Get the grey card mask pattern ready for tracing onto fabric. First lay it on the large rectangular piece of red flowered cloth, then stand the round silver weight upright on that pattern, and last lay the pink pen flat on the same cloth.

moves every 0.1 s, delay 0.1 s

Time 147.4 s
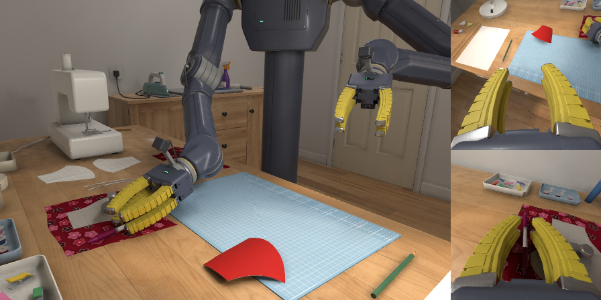C515 R453570392438531428424500565018e483511511 L572531424460556427413500549060e677505494

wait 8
R501492501501499499509
R502484502502498498500
R504475507502498498500
R508469510503498497540
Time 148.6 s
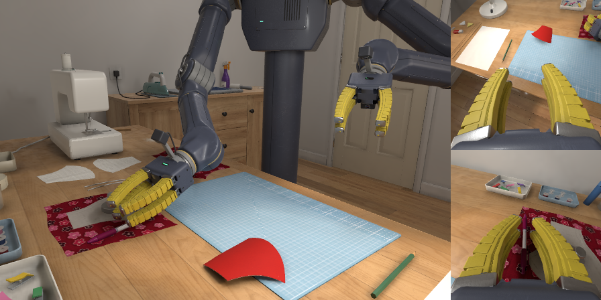C515 R454564394440534427423500563028e475515517 L572531424460556428413500549060e677505494

R511467518504497497532
R514467525505497497500
R518468531505497496500
R519468532505497496500
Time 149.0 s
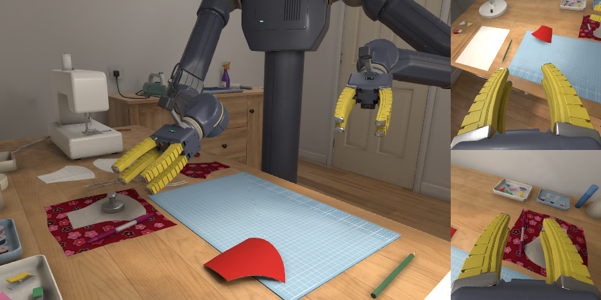C515 R460549404446542427420500560061e467523530 L572531424460556428413500549060e677505494

R519470532505497497500
R519470532505498497500
R519471531505498497500
R517473528504498497500
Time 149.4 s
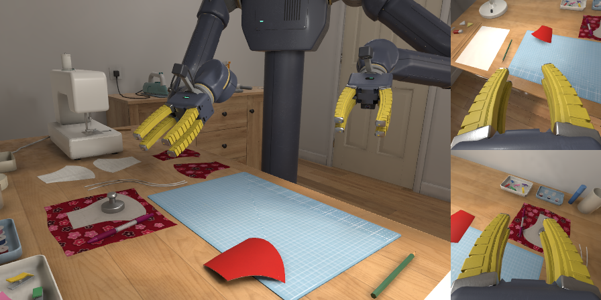C515 R468536418452550428417500556061e467529538 L572531424460556428413500549060e677505494

R513479522504498497500
R510486515
R505493508
hold
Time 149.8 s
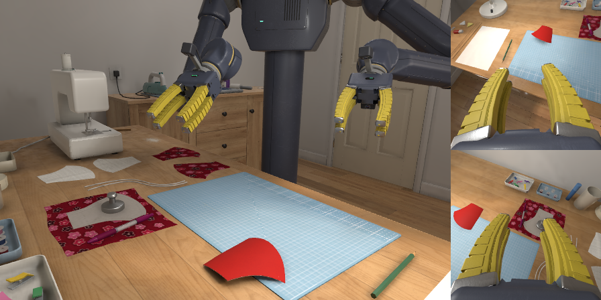C515 R472529425455554429416500554061e470532541 L572531424460556428413500549060e677505494

hold
hold
R501500500
hold
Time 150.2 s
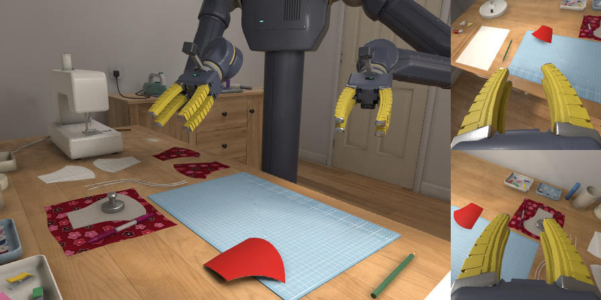C515 R472529425454554429416500554061e470532541 L572531424460556427413500549060e677505494

R501500500
hold
hold
hold
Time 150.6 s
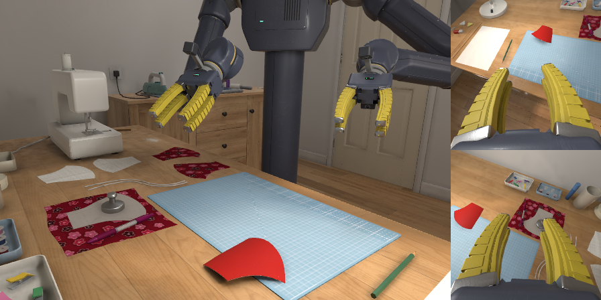C515 R473529425454554429416500554061e471532541 L572531424460556427413500549060e677505494

hold
hold
hold
hold
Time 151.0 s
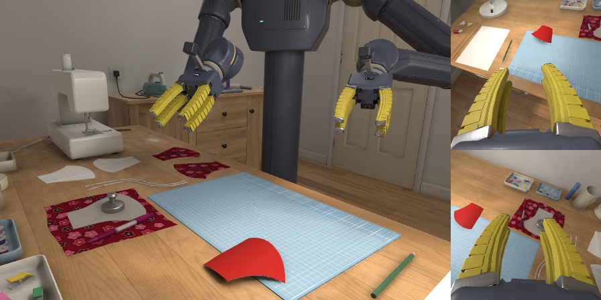C515 R473529425454554429416500554061e471532541 L572531424460556427413500549060e677505494

done
